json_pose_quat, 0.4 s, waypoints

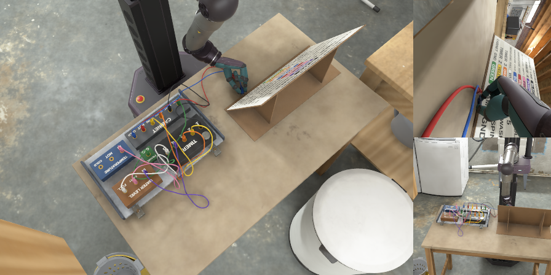R 456 37 -1, 78 -27 -57, 37 93 7, 0, tips 14 37 124, 16 59 127, 7 44 64, -10 41 58, -21 40 52. Base. Camera 930 -433 1149, -33 21 -92, 63 77 -5
{"arm": {"position": [0.456, 0.037, -0.001], "rotation": [0.462, 0.184, 0.866, -0.057], "gripper": 0.000, "thumb": [0.014, 0.037, 0.124], "index": [0.016, 0.059, 0.127], "middle": [0.007, 0.044, 0.064], "ring": [-0.010, 0.041, 0.058], "little": [-0.021, 0.040, 0.052]}, "base": [0.000, 0.000, 0.000]}

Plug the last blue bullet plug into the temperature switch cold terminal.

{"arm": {"position": [0.453, 0.037, 0.015], "rotation": [0.459, 0.185, 0.867, -0.061], "thumb": [0.015, 0.042, 0.123], "index": [0.017, 0.049, 0.124], "middle": [0.007, 0.045, 0.063], "ring": [-0.011, 0.042, 0.057]}}
